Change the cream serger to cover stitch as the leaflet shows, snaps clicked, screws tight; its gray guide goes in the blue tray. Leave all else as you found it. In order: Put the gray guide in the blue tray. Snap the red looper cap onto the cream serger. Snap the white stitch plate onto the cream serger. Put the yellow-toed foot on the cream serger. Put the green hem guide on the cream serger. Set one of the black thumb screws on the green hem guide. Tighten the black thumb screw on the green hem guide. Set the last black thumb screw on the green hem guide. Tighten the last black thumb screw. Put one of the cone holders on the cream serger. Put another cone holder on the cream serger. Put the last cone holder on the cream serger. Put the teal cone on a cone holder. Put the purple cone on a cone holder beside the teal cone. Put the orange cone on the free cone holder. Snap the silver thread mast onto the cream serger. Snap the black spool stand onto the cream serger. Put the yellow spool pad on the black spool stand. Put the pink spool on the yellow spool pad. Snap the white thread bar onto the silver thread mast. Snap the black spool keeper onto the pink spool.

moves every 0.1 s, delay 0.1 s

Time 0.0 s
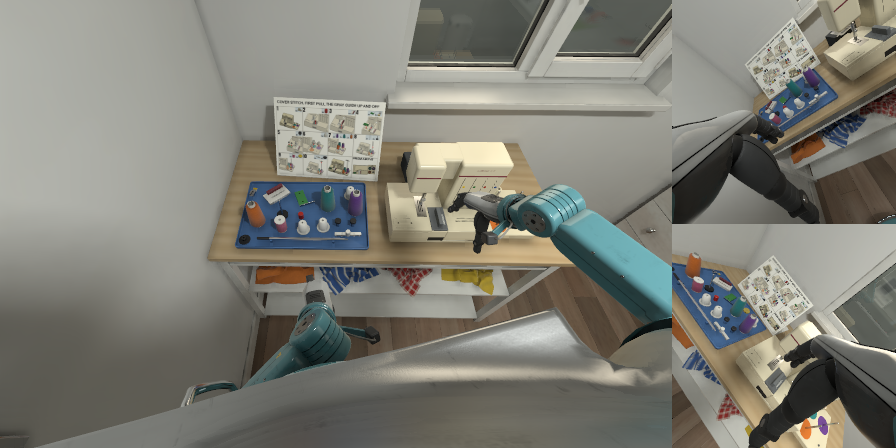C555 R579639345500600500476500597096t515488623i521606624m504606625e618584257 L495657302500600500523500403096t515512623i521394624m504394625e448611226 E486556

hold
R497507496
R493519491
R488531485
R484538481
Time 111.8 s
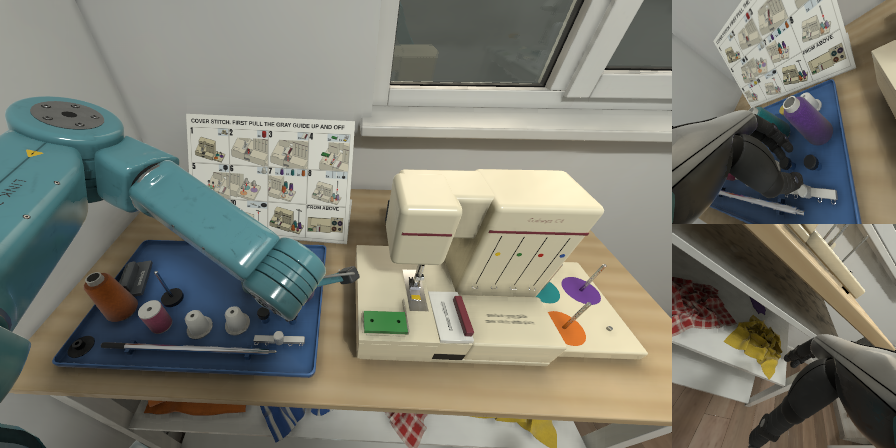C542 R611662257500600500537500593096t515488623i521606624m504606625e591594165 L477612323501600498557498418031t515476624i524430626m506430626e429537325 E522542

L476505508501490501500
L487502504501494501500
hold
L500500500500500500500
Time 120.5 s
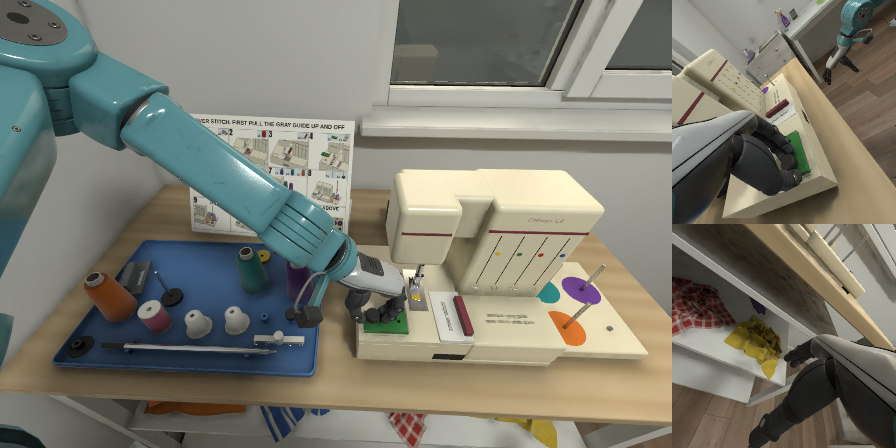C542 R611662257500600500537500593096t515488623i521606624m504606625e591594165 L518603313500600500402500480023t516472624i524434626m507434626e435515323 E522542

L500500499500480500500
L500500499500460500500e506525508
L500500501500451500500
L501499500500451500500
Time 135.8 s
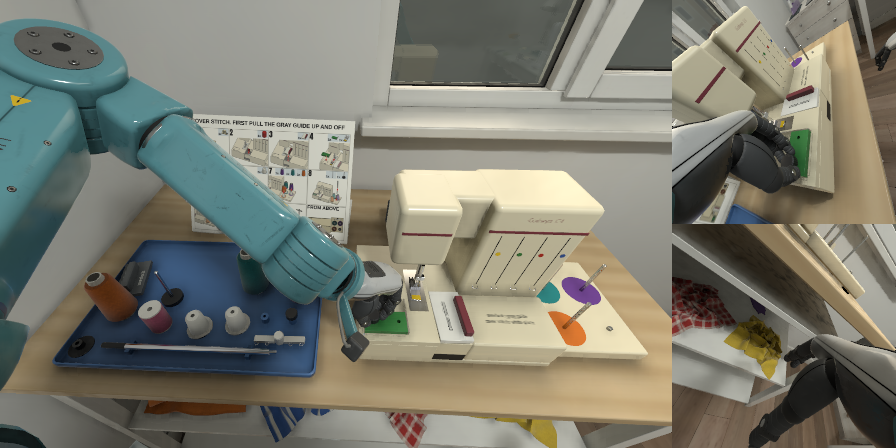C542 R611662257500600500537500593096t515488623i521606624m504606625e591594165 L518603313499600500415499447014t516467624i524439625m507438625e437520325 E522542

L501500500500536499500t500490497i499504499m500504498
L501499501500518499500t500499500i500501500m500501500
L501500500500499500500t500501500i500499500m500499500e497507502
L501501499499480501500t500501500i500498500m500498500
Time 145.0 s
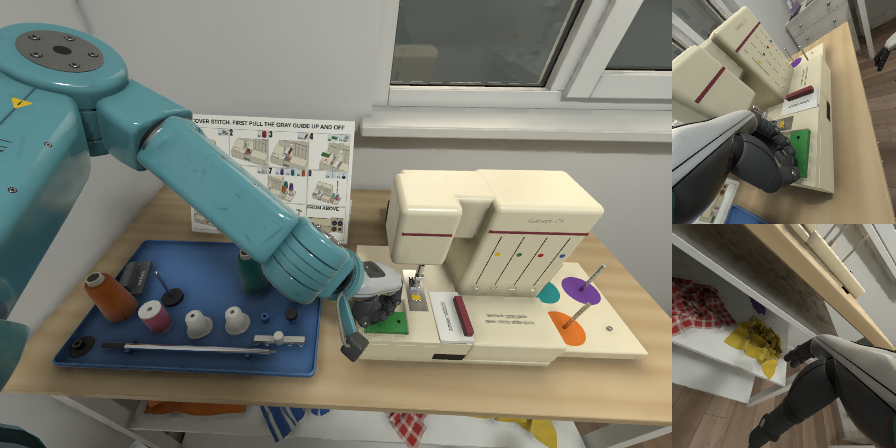C542 R611662257500600500537500593096t515488623i521606624m504606625e591594165 L518603313499600500410499456014t515468624i524439625m506438625e436518323 E522542

L500500501499536499500
L501499501500518499500
L501499501t501485495i499507497m500507497
Li499506498m500506498
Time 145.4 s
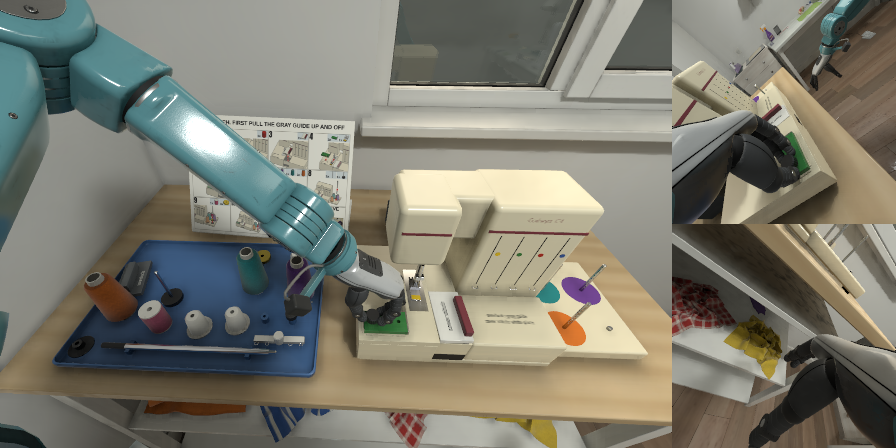C542 R611662257500600500537500593096t515488623i521606624m504606625e591594165 L518603313500600500400500496015t515468624i524439625m506438625e439509321 E522542

L501499501500500500500t501486496
hold
hold
Lt500492498i499504499m500503499
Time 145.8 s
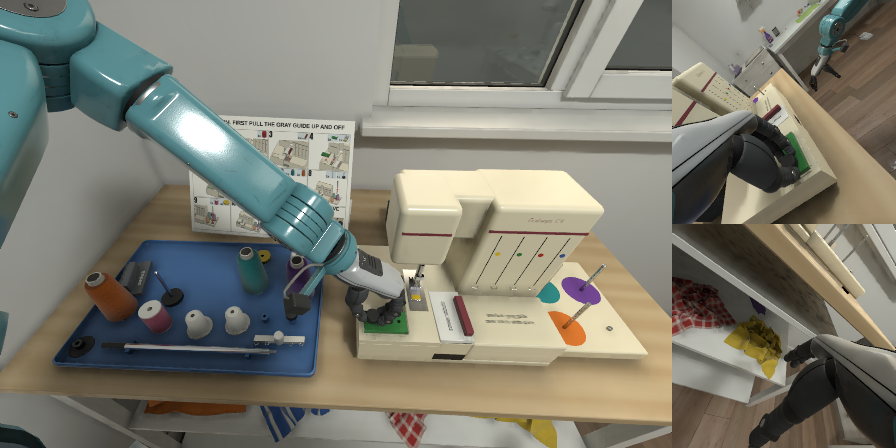C542 R611662257500600500537500593096t515488623i521606624m504606625e591594165 L518603313500600500400500496015t515468624i524439625m506438625e439508320 E522542

L501500500500498500500t500499500i500501500m500501500
L501500499500485500500t500501500i500499500m500499500
L500501500500472501500t500501500i500498500m500498500
L499500501500463500500t501501500i500497500m500497500
L500500500500456500500i500497500e512526508
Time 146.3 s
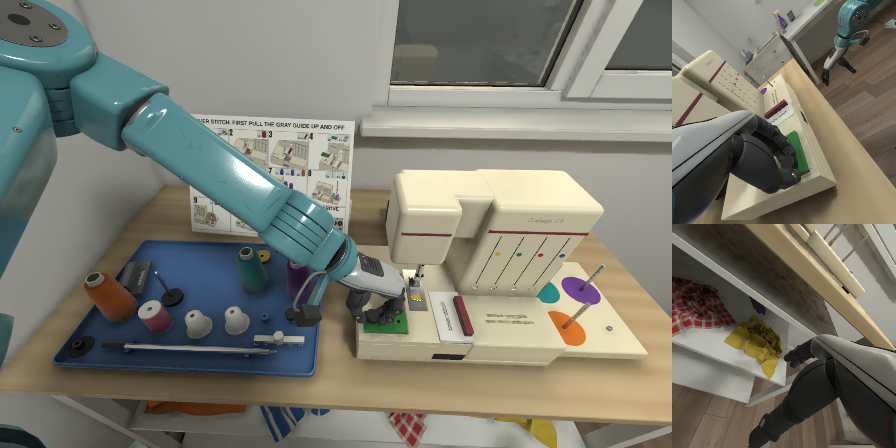C542 R611662257500600500537500593096t515488623i521606624m504606625e591594165 L518603313499600499405499469019t514470624i524437625m506436626e434520324 E522542

L501500500500450500500
L501500500501448500500e544512506
L501500499501448500500
L501500499501448500500e555506498
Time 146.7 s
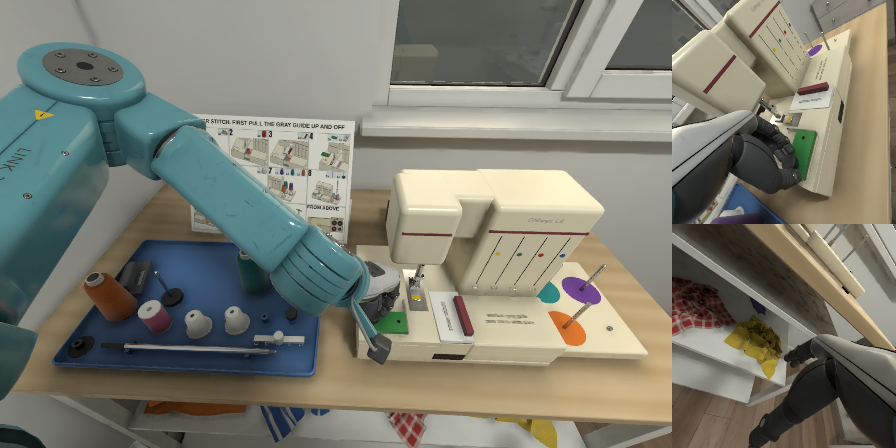C542 R611662257500600500537500593096t515488623i521606624m504606625e591594165 L518603313500600499449499414022t515471625i524435625m506435625e449527326 E522542

L501500499500447501500e552504495
L501500500500447501500
L501500499500447501500t500495500i499503500m500504500e539514492
L500501499500448501500t500495499i499502500m500502499e535506490
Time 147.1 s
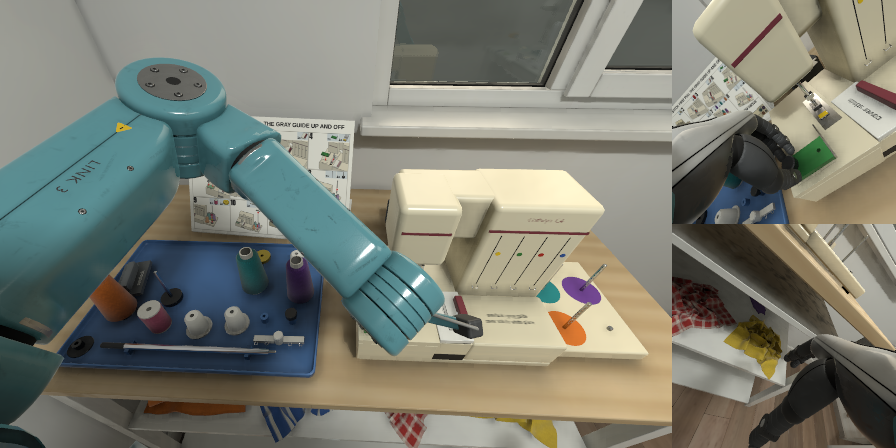C542 R611662257500600500537500593096t515488623i521606624m504606625e591594165 L518603313501600499524499403022t515471625i524435625m506435625e468531324 E522542

L501500500500453501500t501485496i499507498m500507497
L501500500500471501500t503477491i498510496m500510495
L500500500500495501500t503477491i498510496m500511495
L500500500501522500500t503479492i498510497
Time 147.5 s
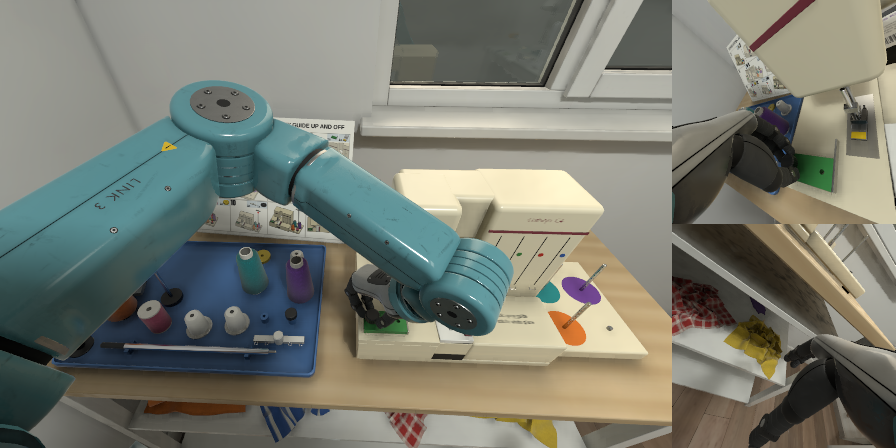C542 R611662256500600500537500593096t515488623i521606624m504606625e591594165 L518603313500600499571499429015t514467624i524438625m507437625e475533322 E522542

L499499500500542499500t503479492m499511496
L499499501500551499500t503478492i499511497e473482506
L499500501500553500500t503479492
L500500501500553500500
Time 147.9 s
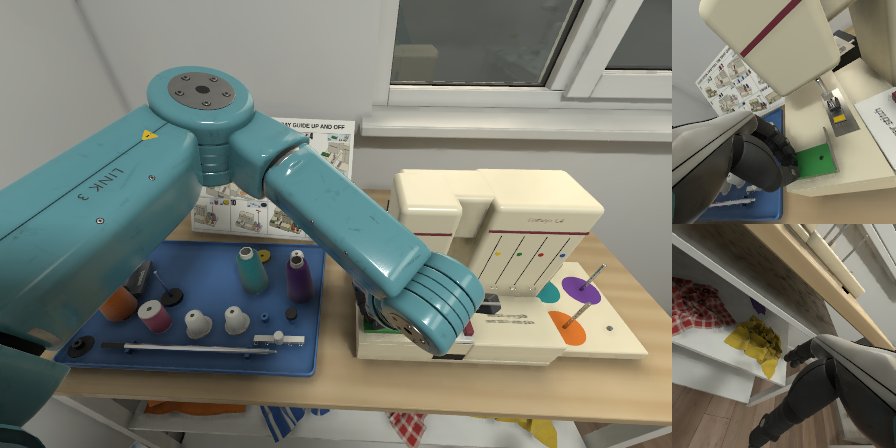C542 R611662257500600500537500593096t515488623i521606624m504606625e591594165 L518603313500600499528499404014t515467624i523438625m506438625e468528324 E522542

L500500501500553500500t502481493i498509497m500508497e453487506
L500499501500553499500t501482494i498508498
L500499501500553500500t501483494i499507497m500507497e448490499
L500500501500553500500t501484495i499507498m500506498
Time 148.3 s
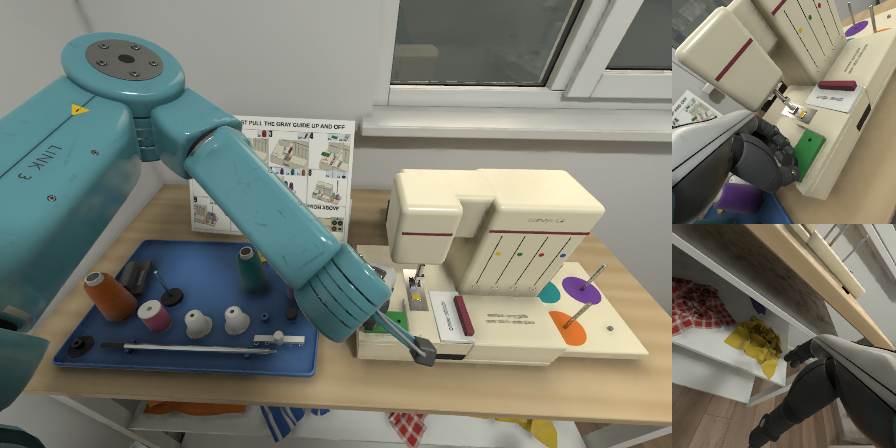C542 R611662256500600500537500593096t515488623i521606624m504606625e591593165 L518603313500600500444499417014t516467624i523438625m506438625e444522325 E522542

L500500501499552499500e463485492
L500500500499549499500t501485495i499506498
L501500500499545499500t500486496i499506498m500506498e506463488
L501499501499531499500t500494498i500503499m500503499
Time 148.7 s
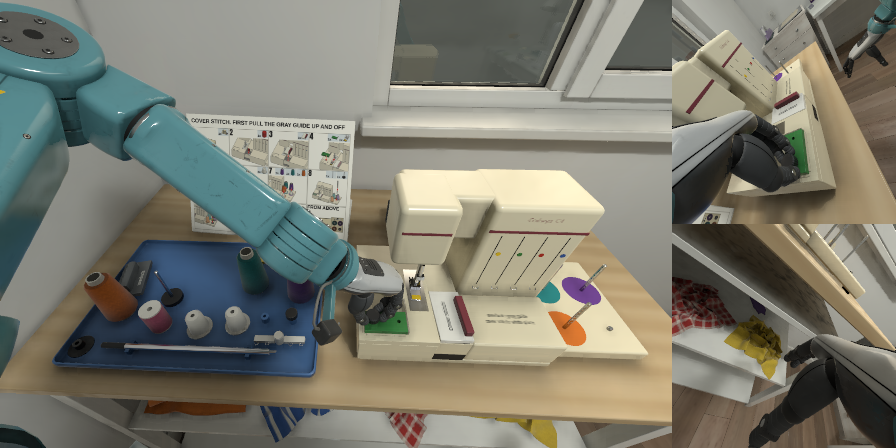C542 R611662256500600500537500593096t515488623i521606624m504606625e591594165 L518603313499600500403499476015t516467624i524438625m506438625e437512322 E522542

L501499501500513499500t501500500i500499500m500499500e509485495
L501500499500493500500t500501500
L500500499500475501500t500501500i500498500m500498500
L500500500500465501500t500501500i500497500m500497500
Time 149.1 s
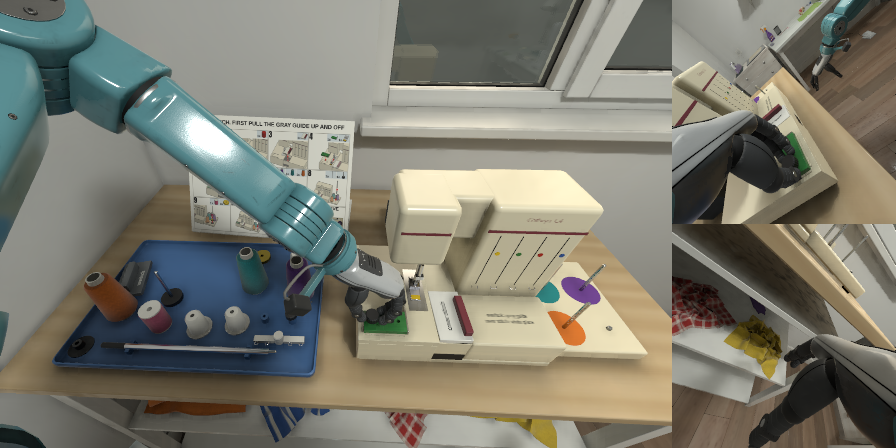C542 R611662257500600500537500593096t515488623i521606624m504606625e591594165 L518603313500600499401500486018t515470624i524437625m506437625e435515323 E522542

L501500501500457500500
L501500501501451499500e525521508
L501499500501448499500t500501500i500501500
L501499500501447500500i500501500m500501500e549510504
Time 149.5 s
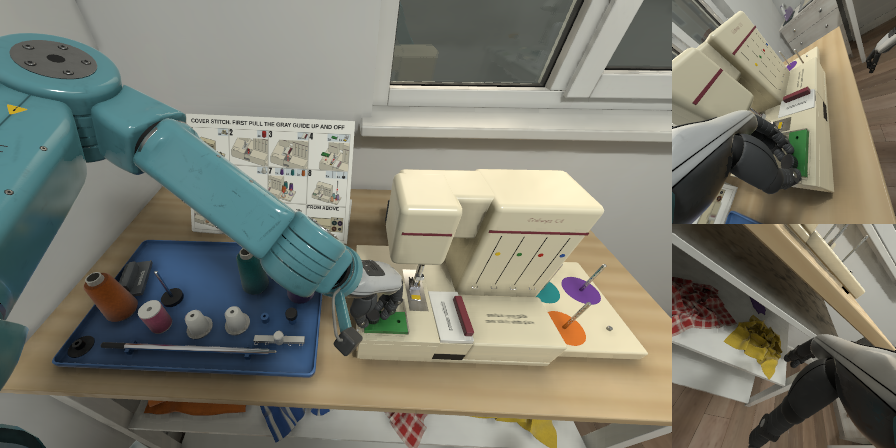C542 R611662257500600500537500593096t515488623i521606624m504606625e591594165 L518603313499600499423499436022t515471624i524435625m506434625e438524325 E522542

L501500500500447500500e554508499
L501500500501447501500e555504495
L500500500501447501500i500499500
L500500499501447501500t500498500i500500501m500501500e540513493
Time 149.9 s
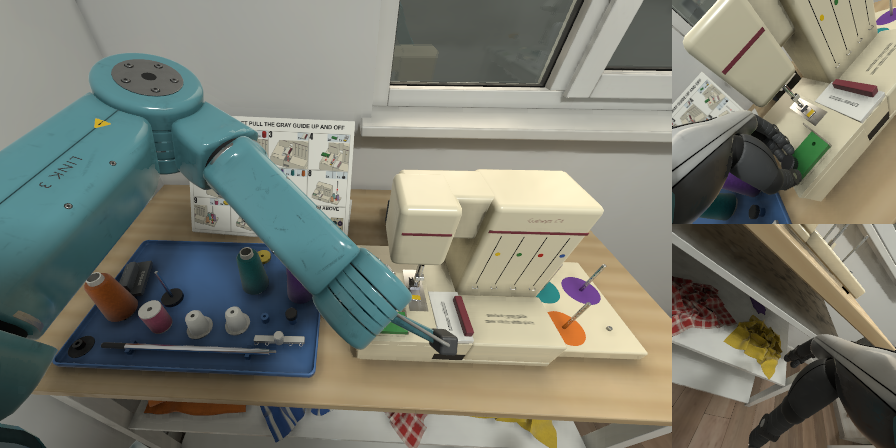C542 R611662257500600500537500593096t515488623i521606624m504606625e591594165 L518603313500600499499499400021t515471624i524435625m506435625e463529325 E522542

L500500499500447501500t500495500i500503500m500505500e535509491
L501500500500449501500i500504500e529506491
L501500500500465501500t500496499i500502499m500501499
Lt502485495i499506498m500506497
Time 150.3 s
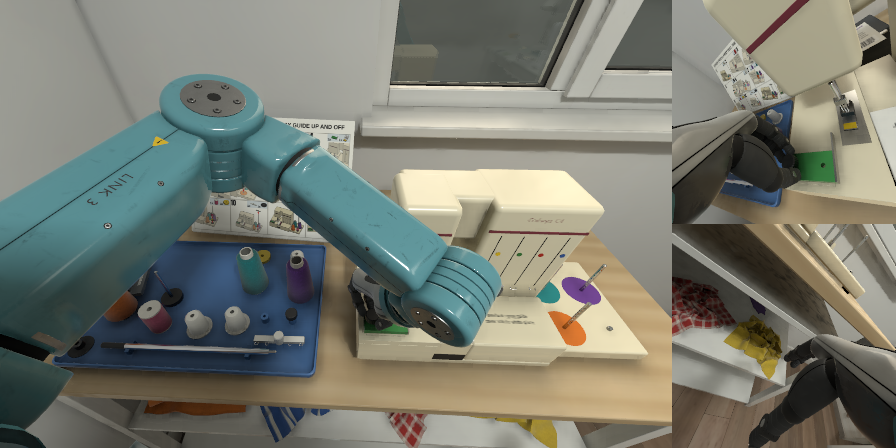C542 R611662257500600500537500593096t515488623i521606624m504606625e591594165 L518603313500600499567500426017t515469625i524437625m506437626e474532322 E522542

L500500500500515500500t503477491i498510497m499511495
L500500500500538500500t503483494i499507498m500509496
L499500500501550499500t502485495i499508498
L499499501500552499500t502483494e469483506
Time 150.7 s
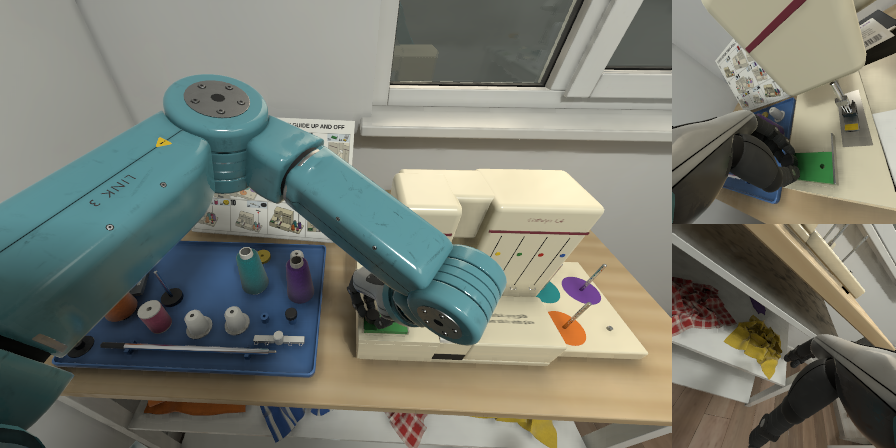C542 R611662257500600500537500593096t515488623i521606624m504606625e591594165 L518603313500600499542500409014t516467624i524438625m506438625e469529324 E522542

L500499501500552500500t501481493i498509497m500509496
L500500501500552500500e457486505
L500500501500553499500
L500499501500553499500e448491500
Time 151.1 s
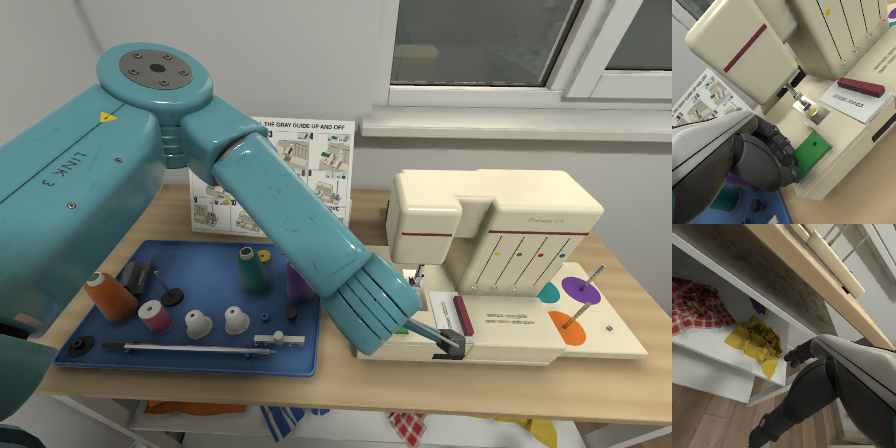C542 R611662257500600500537500593096t515488623i521606624m504606625e591594165 L518603313500600500467500406014t516467624i523438625m507438624e451524326 E522542

L500499501499552500500
L500499501499552500500e459486493
L500500501499550499500
L500500500500547499500e498468489
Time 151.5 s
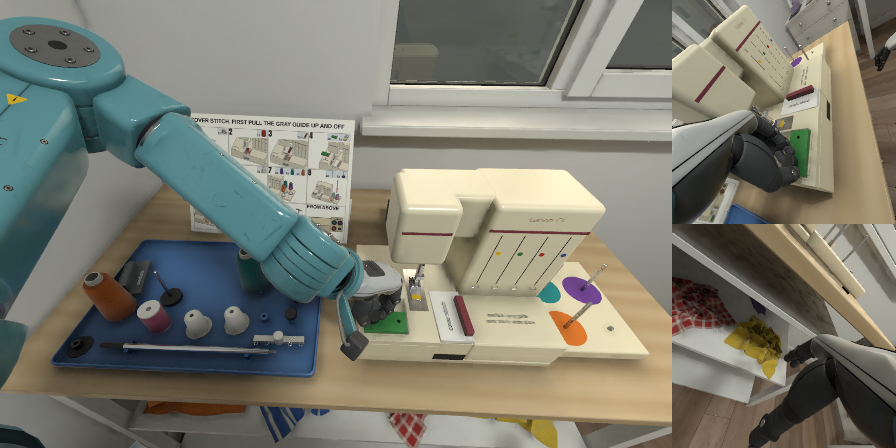C542 R611662256500600500537500593096t515488623i521606624m504606625e591593165 L518603313499600499415499447014t516467624i523438625m507438624e437519324 E522542

L501499500500536499500
L501499501500518499500
hold
hold
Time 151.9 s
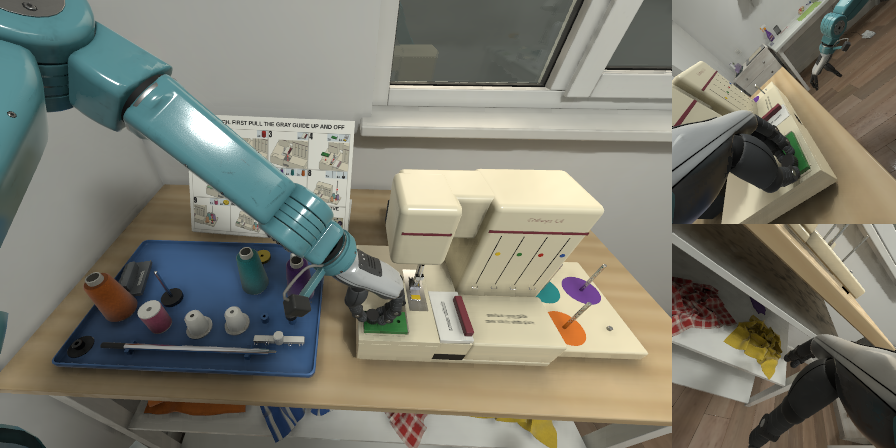C542 R611662257500600500537500593096t515488623i521606624m504606625e591594165 L518603313500600500400500496014t516467624i523438625m507438624e439508320 E522542

Lt500487496i499506498m499506498
L501499500
Lt500488496
Lt500495499i500502500m500502499
L501499500500499500500t501500500i500499500m501500500e496506502
